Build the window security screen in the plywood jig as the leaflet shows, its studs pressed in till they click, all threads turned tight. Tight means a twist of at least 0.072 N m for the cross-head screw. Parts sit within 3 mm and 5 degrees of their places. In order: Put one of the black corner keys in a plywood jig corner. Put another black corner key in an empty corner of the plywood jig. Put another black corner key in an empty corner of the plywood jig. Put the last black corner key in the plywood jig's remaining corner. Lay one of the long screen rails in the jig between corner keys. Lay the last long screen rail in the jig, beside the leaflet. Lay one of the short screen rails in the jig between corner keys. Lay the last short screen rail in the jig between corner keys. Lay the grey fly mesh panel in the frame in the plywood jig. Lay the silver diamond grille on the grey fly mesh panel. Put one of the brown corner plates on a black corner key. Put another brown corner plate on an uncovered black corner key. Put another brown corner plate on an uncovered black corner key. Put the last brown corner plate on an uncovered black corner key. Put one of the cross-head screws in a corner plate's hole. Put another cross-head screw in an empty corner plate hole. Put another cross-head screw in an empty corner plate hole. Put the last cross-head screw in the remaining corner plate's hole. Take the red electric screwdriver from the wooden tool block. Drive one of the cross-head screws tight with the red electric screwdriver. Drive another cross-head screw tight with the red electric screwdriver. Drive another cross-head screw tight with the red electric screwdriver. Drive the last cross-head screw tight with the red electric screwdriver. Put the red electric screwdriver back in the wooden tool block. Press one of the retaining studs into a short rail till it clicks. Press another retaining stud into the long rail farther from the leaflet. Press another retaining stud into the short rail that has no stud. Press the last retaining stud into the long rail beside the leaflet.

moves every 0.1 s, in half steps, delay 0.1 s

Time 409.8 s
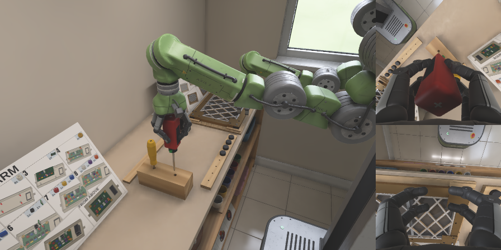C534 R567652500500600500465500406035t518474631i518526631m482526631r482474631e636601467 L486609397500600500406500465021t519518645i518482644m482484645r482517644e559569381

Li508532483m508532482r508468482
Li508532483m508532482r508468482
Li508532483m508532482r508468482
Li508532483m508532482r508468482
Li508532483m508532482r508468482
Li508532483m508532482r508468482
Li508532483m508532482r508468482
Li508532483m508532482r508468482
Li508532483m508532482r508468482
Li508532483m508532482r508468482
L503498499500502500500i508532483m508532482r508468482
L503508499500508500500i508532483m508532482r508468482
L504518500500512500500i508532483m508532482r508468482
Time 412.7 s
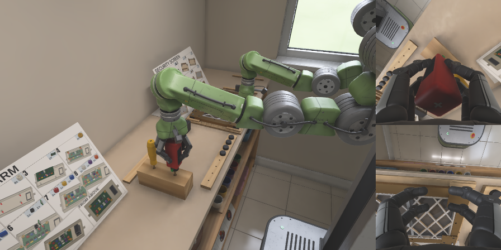C534 R567652500500600500465500406035t518474631i518526631m482526631r482474631e636601467 L486630396500600500404500472021t519518645i518482644m482484645r482517644e561583381

Li508532483m508532482r508468482
Li508532483m508532482r508468482
Li508532483m508532482r508468482
Li508532483m508532482r508468482
L503498499t499485494i505524489m505524488r505476488
Lt499495499i502507498m502507498r502493498
Lt500501500i500499500m500499500r500501500
Lt500501500i500499500r500501500
Lt499502500i500499500m500498500r500501500
Lt499502500i500498500m500498500r500502500
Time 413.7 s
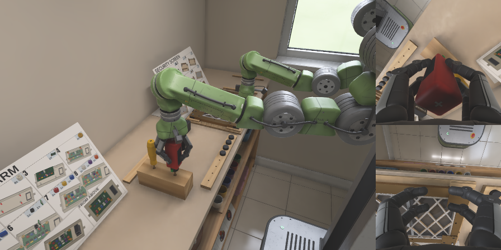C534 R567652500500600500465500406035t518474631i518526631m482526631r482474631e636601467 L486630396500600500404500472025t520520646i518480645m482482645r482520645e561583381

Lt499507500i500493500m500491500r500507500
Lt499514500i500485501m500484501r500514501
Lt499514500i500486501m500484501r500515501
Lt499507501i500493501m500491501r500508501
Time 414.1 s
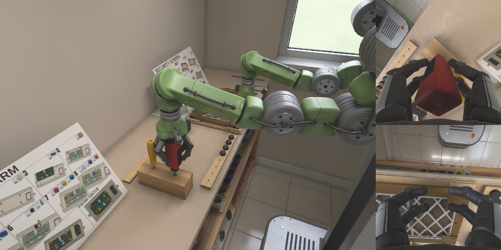C534 R567652500500600500465500406035t518474631i518526631m482526631r482474631e636601467 L486630396500600500404500472053t518535646i518466646m482467646r482533646e561583381

Lt500501501m500498501
Lr500500501
Lm500501500
Li500500501
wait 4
L502498501
L500498500
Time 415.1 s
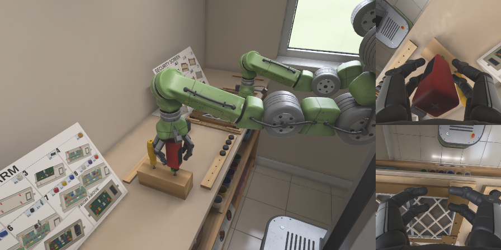C534 R567652500500600500465500406035t518474631i518526631m482526631r482474631e636601467 L486630396500600500404500472052t519534647i518466647m482466647r482534647e560583381

hold
hold
R501498498500502500500 L503496499
R496498489500508500500 L503484499
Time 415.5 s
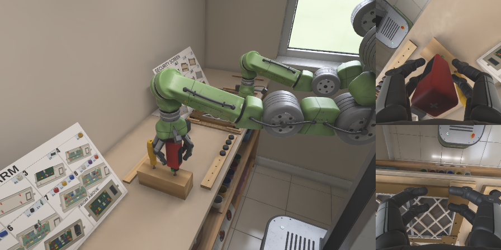C534 R567652500500600500465500407035t518474631i518526631m482526631r482474631e636601467 L486630396500600500404500472052t519534647i518466647m482466647r482534647e560582381

R488498479500516500500 L503472499
R481498469500524500500 L503456499
R476496461499532502500 L503444499t500497500i500503500m500503500r500497500
R472498455499536502500 L502424501t500495500i500505500m500505500r500495500
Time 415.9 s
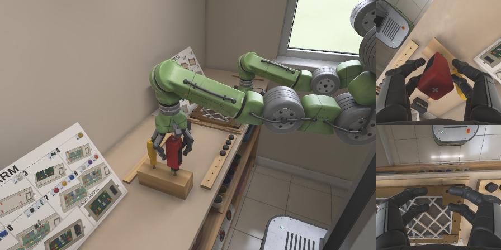C534 R563652494500600500449500414035t518474631i518526631m482526631r482474631e635599466 L486621396500600500404500472051t519534647i518466647m482467647r482534647e560578381

R470498454500536500500 L504412502501498498500t500495500i500505500r500495500
R470498456500536500500 L502430501501486498500t500495500i500506500m500505500r500495500
R470500456499536502500 L503458499500472500500t500497499i500505499m500504499r500495499
R472504455499538502500 L503478499498464499500t500488497i500517496m500516496r500483496
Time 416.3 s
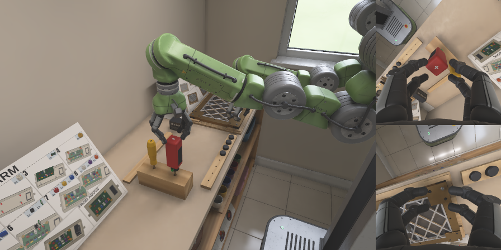C534 R556652484500600501427500431035t518474631i518526631m482526631r482474631e631597465 L486607396500600500408500462039t519527647i518473647m482472646r482528647e558568381

R472504455499538502500e488498497 L502486501500462500500t500497499i500504499m500503499r500496499e497484501
R470508454499536502500 L502490501500462500500t500491498i500512497m500512497r500488497
R470512456498536499500 L503492499500462500500t500505502i500493502m500494502r500507502
R474518460498532499500 L503494499500464500500m500494502e494498499
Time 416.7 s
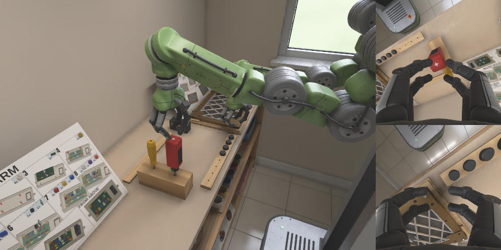C534 R549654474500600500411501454035t518474631i518526631m482526631r482474631e625596463 L486605396500600500422500437021t519520645i518483645m482482644r482518644e558566381

R479524464499528502500 L503494499500464500500
R488530477499518502500 L503494499500466500500
R497530492499508502500 L504494500500470500500
R501518498 L504494502500478500500
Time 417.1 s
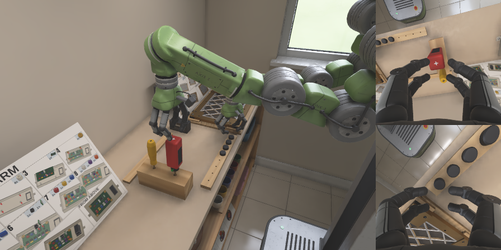C534 R546661469501600500405501468035t518474631i518526631m482526631r482474631e623597462 L486604396500600500441500420035t519526647i518475647m482475646r482526647e558567381

L504496502500486500500
hold
L503498499500498500500
hold
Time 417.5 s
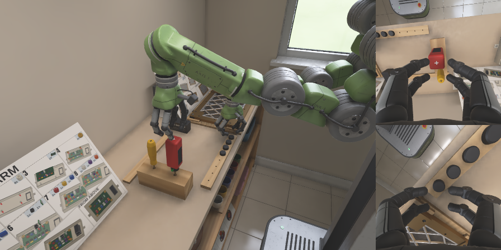C534 R546661469500600500405500468035t518474631i518526631m482526631r482474631e623597462 L486604396500600500446500416035t519526647i518475647m482474646r482526647e557567381

hold
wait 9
R505500504
hold
hold
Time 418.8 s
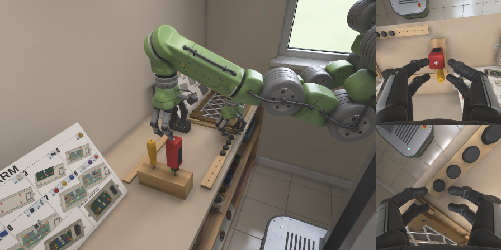C534 R546661469500600500405500468035t518474631i518526631m482526631r482474631e623597462 L486604396500600500446500416035t519526647i518475647m482474646r482526647e557567381

hold
R501506498
R501514498
R501516498
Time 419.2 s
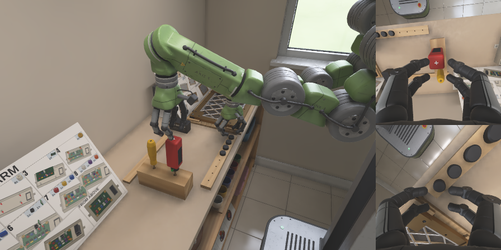C534 R546663469500600500405500468035t518474631i518526631m482526631r482474631e623598462 L486604396500600500446500416035t519526647i518475647m482474646r482526647e557567381

R502514501
R502512501
R504510502
R504506500
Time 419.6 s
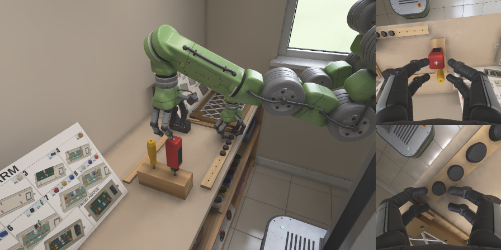C534 R546666469500600500405500467035t518474631i518526631m482526631r482474631e623599462 L486604396500600500446500416035t519526647i518475647m482474646r482526647e557567381

hold
hold
R502498501t500505500i500497500m500497500r500503500
Rt500507500i500495500m500495500r500505500
Ri500495500m500495500r500505500
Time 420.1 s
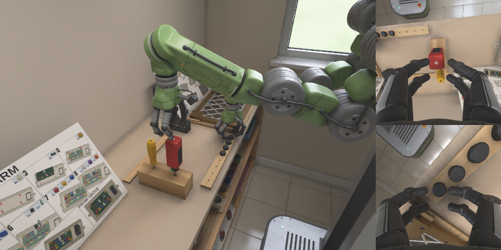C534 R546666469500600500405500468032t518477631i518524631m482525631r482475631e623599462 L486604396500600500446500416035t519526647i518475647m482474646r482526647e557567381

Ri500495500m500495500r500505500
Ri500495500m500495500r500505500
Rt500501500i500499500m500495500r500505500
Rt500502500i500501500m500495500r500505500
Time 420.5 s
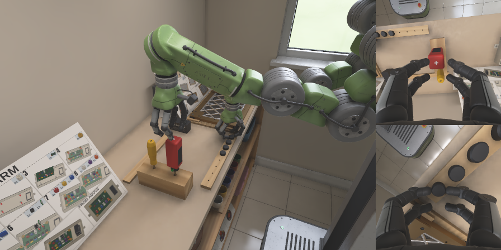C534 R546666469500600500405500468023t518481631i518520631m482519631r482482631e623599462 L486604396500600500446500416035t519526647i518475647m482474646r482526647e557567381

Rt500498500m500495500r500505500
Rm500495500r500505500
Rm500495500r500505500
Rm500495500r500505500
